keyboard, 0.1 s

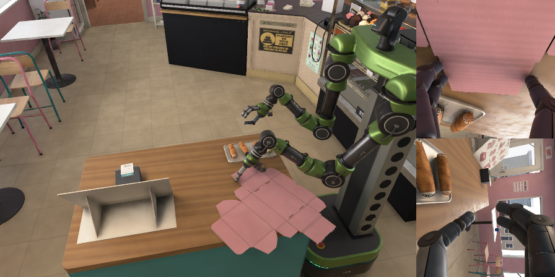R 165 973 1407, -86 16 -48, -17 -98 -2, 32, tips 0 -25 145, 12 24 146, -12 24 146. L 148 1106 1118, -14 97 22, -80 2 -60, 121, tips 0 70 146, 12 -70 146, -12 -66 149. Base. Camera 1123, -3 62 79, 100 4 0

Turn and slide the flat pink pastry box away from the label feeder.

L> d16 w4 e4 x15
